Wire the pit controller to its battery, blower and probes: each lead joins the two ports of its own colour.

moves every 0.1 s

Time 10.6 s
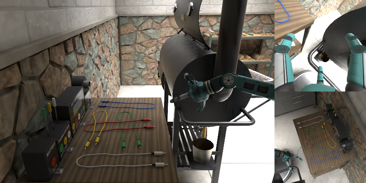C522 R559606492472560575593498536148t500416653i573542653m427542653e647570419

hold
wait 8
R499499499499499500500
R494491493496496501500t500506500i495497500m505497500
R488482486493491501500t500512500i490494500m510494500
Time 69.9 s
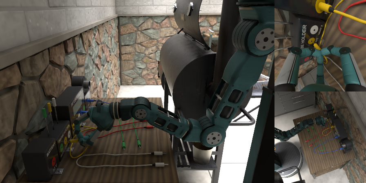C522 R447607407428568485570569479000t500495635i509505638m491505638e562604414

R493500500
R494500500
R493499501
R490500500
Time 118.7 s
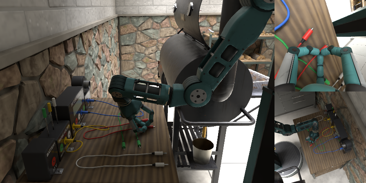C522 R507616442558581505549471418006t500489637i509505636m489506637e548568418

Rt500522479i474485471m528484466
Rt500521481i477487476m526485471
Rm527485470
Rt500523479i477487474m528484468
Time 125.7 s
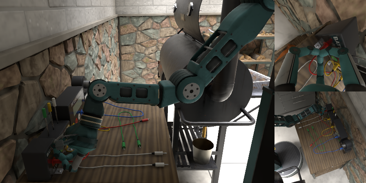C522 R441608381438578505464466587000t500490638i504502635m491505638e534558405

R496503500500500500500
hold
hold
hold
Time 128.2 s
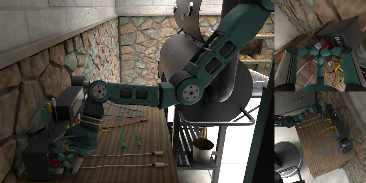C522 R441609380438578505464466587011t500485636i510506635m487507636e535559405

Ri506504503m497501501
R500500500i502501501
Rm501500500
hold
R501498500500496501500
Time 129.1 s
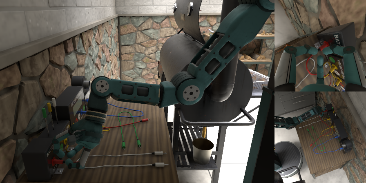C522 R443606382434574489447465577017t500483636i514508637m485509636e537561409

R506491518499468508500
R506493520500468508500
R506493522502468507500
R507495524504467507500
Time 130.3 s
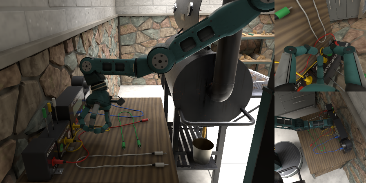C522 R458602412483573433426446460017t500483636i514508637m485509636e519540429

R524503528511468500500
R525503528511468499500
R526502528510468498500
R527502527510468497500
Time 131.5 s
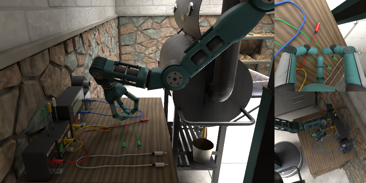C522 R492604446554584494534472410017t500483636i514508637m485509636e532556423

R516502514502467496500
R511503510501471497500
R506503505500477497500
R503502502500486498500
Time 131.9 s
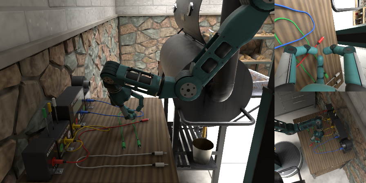C522 R497605451555581518566471430017t500483636i514508637m485509636e541563420

hold
hold
hold
R505506503
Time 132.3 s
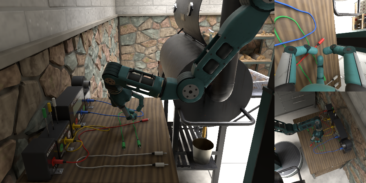C522 R497606452554581521569471434017t500483636i514508637m485509636e542564420

R510512506
R514517508
R513518507
R510516505
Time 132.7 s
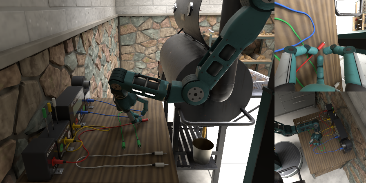C522 R502613455555581521569471434017t500483636i514508637m485509636e547567420

R506514503
R502510502
R501507500
R500504500
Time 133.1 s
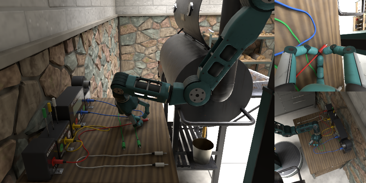C522 R503616455554581521569471433017t500483636i514508637m485509636e549568421

hold
hold
Rt500502500i497498499m502499500
Rt500505500i495497499m504498500
hold
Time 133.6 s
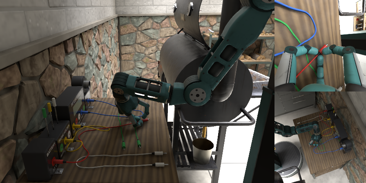C522 R503616455554582521569472433013t500485636i512507636m487508636e549568421

Rt500504500i496498500m504498500
Rt500504500i496498500m504498500
Rt500504500i496498500m504498500
Rt500504497i495497496m505497496
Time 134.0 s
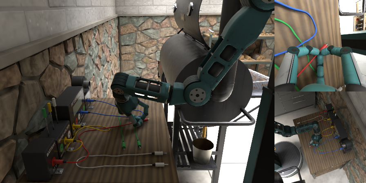C522 R503616455554581521569472433005t500489637i508505636m490506637e549568421

Rt500514489i484490485m518490484
Rt500521481i475486473m527484470
Rt500523479i475486472m528484467
hold
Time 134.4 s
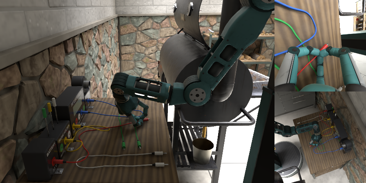C522 R503616455554581521569471433001t500490636i505503633m491505636e549568421

hold
Rt500523478m529484466
hold
Ri475486472
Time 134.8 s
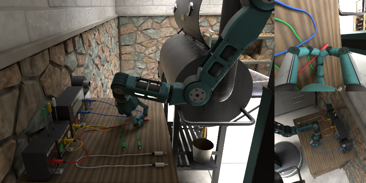C522 R503616455554581521569471434000t500490637i504503634m491505637e549568421

Rt500524478
Ri475486471m529483465
hold
Rt500524477
Ri475485470
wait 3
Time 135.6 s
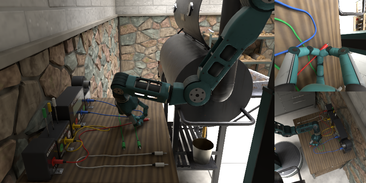C522 R503616455554581521569471434000t500490637i504503634m491505637e549568421

R501495500499506499500
R500488501498512498500
R495480502498521498500t500523478i476486472m528484466
R491476503497529498500t500520482i479488478m525485472
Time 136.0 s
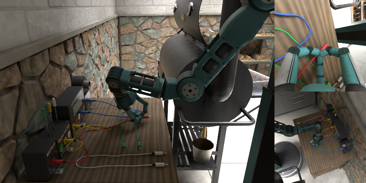C522 R502611455559581506552468421000t500490637i504503634m491505638e543565423

R486477503497533500500t500520483i479488479m525486474
R483481502497533501500t500519485i481489481m523486476
R480484500497533503500
R477486499497533504500t500520482i479488478m525486473
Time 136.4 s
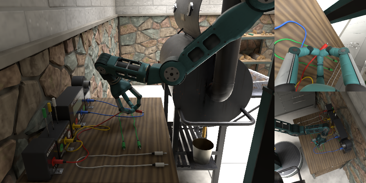C522 R494603455552582475511464407000t500490638i505503635m491505638e530553432

R475489498497533505500t500519484i480489480m524486475
R473491498496533506500t500520482i479488478m525486473
R472493497495533506500t500522480i477487474m527484469
R472494496494533506500t500519483i480488479m524486474
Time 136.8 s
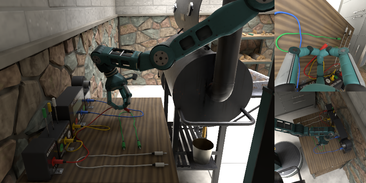C522 R483600453528582450471458414000t500490638i505503635m491505638e523541440

R473495496494533506500t500520482i479488478m525486473
R473496495494533505500
R474498494493533505500t500519484i480488480m524486475
R475499494492533504500
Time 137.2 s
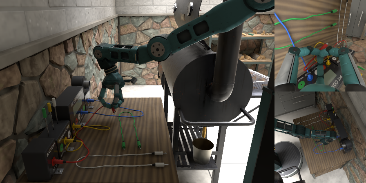C522 R471598450495577437439447441000t500490638i505503635m491505638e521535446

R477501494491532503500t500521481i478487476m526485471
R478501494491532503500t500519484i480488480m524486475
R480504493491533501500t500519483i480488479
R481504492491533500500t500520482i479488478m525485473
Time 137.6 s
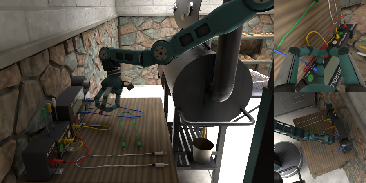C522 R461599447463569437422441481000t500490638i505503635m491505638e525539448

R483505492492533499500
R485506492492533498500t500519483i480488479m524486474
R487507493492533497500t500520482i479488477m525485473
R488508493492533496500t500519483i480488479m524486474
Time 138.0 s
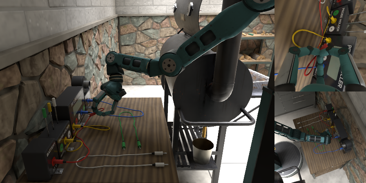C522 R454601444439564454421444526000t500490638i505503635m491505638e532549445

R490508493493532494500
R491508493494532493500
R492508494495532492500m524486475
R493509494495533491500
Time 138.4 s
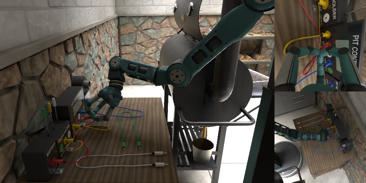C522 R450604442430568479437455563000t500490638i505503635m491505638e538557438

R494508495496532490500
R494508496497531490500
R495506497498525491500
R496504498499517493500
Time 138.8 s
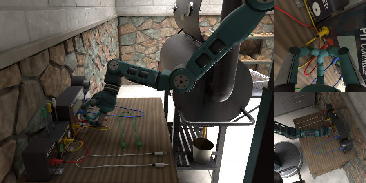C522 R448608441436577503462465585000t500490638i505503635m491505638e539560432

R497502500500509496500
hold
hold
hold
hold
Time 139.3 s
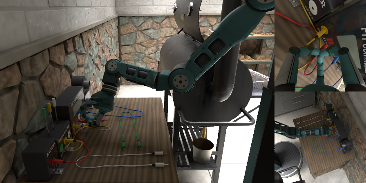C522 R447608442438579506465466587000t500490638i505503635m491505638e539560431

hold
R500499500500500501500
R499498501501501504500
R498499501501501505500
R496500500
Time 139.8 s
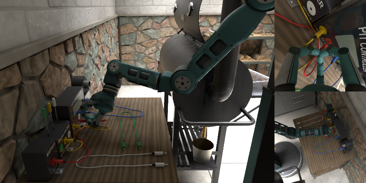C522 R446608442435575508468463587000t500490638i505503635m491505638e540561431

R495500500
R494499500
R494500500
R493500500
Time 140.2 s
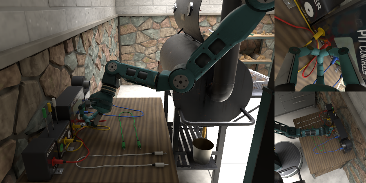C522 R445608442435576507467464587000t500490638i505503635m491505638e539560431

R492498501t500521481i477487476m526485471
R490498501t500523479i475486472m528484467
R489498501t500525476i474485468m530483463
R488498500
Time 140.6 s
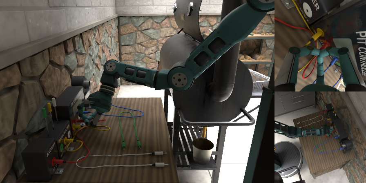C522 R444608442436576507467464587000t500490638i505503635m491505638e537558432

R486498500
R484497501
R483497501
R483496501
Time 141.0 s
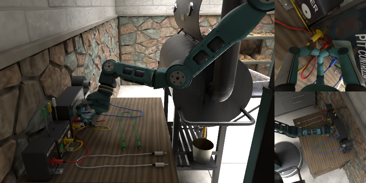C522 R442608442437577507467464587000t500490638i504503635m491505638e535557432

R481496501
R497502500500500500500
hold
Ri474485468
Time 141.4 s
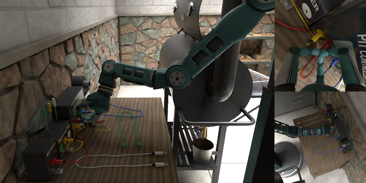C522 R443608442437578507466465587000t500490638i504502635m491505638e535557432

hold
hold
hold
R498501500
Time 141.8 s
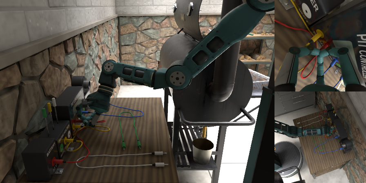C522 R443608442437577507467465587000t500490638i504502635m491505638e535557432

R500501500
hold
R501501500
Rt500523478i476486472m528484466
Rt500521481i478488477m526485472
Rt500519483i480489480m524486475
Rt500514488i486492487m518490482
Rt500502494i499500496m505497492
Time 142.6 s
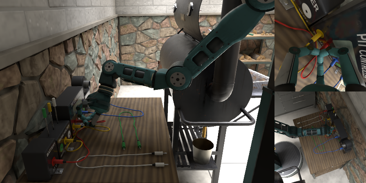C522 R443608442436577507467464587000t500490638i504503635m491505638e536558432

Rt500494499i509505501m495503498
Rt500493499i511506502m494504499
Rt500492501i509505503m493504500
Rt500494501m496502501
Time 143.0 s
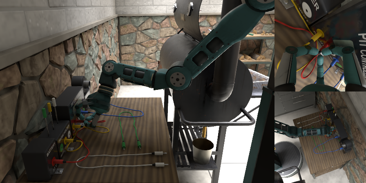C522 R443608442437577507467465587014t500484636i513508636m486508636e536558432

hold
hold
Rt500498501m501500500
R503497499
R513482498
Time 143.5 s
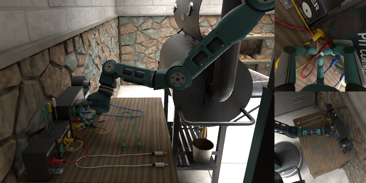C522 R443608442437577507467465587018t500482636i514508636m485509636e536558432

R521468498
R517474499t500501500
R507489500t500502499
hold
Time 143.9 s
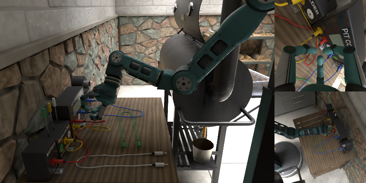C522 R450599441437577507467465587018t500481637i514508636m485508636e541562431

Rt500502500
Rt500501500
hold
R501500500
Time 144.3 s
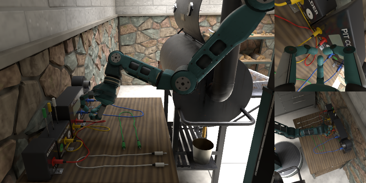C522 R449599441437577507467465587017t500483636i514508636m485508636e541562431

Re501496500
R500501500e501490499
Re502486499
Re502485499
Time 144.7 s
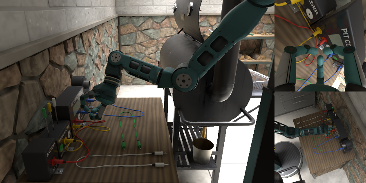C522 R449599441437577507467465587017t500483636i514508636m485508636e541558431

Re502485499
R500499500e501487500
Re500492500
R500500500
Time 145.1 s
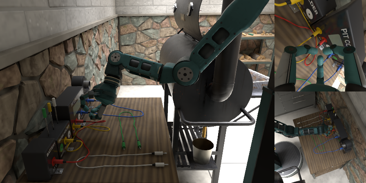C522 R449599441437577507467464587017t500483636i514508636m485508636e542553430

hold
hold
hold
R504498498497501497500
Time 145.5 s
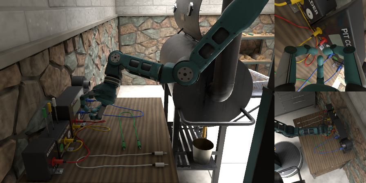C522 R449599441437577507467465587017t500483636i514508636m485508636e542553430

R509498495493502494500
R519500489487505488500
R529503484481508482500
R534505481479510479500
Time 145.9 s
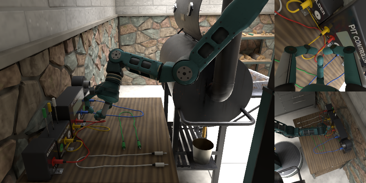C522 R457600437450587497469486594017t500483636i514508636m485508636e542553432

R534507480478510478500
R534508480477510478500
R534507481477509478500
R535507482477507478500
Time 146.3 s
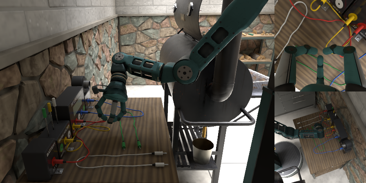C522 R472603428477593473484524596017t500483636i514508636m485508636e543553434

R535506484477504478500
R526506489481501482500
R515506494486500487500
R506504497493499493500
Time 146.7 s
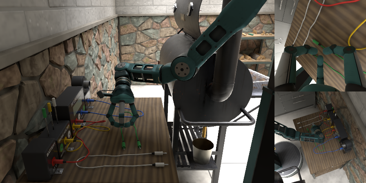C522 R484605422499586449497551586017t500483636i514508636m485508636e541550438

hold
hold
hold
R501506494
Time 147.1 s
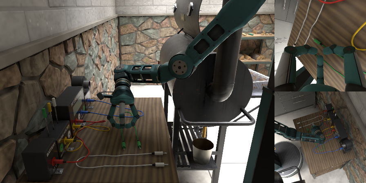C522 R484606422501585447498553585017t500483636i514508636m485508636e540549438

R500512488
R500517484
R500519484
R500518487
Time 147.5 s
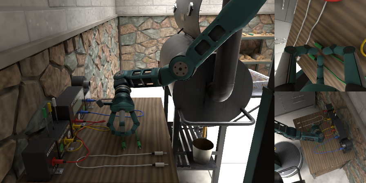C522 R484612416502585447498553585017t500483636i514508636m485508636e540550436

R500514493
R500510497
R500507499
hold
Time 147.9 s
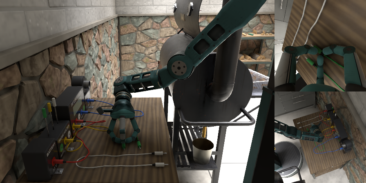C522 R484616414501585447498553585017t500483636i514508636m486508636e538549436

hold
Rt500503500i498499500m502499500
R500502500t500505500i496498500m504498500
hold
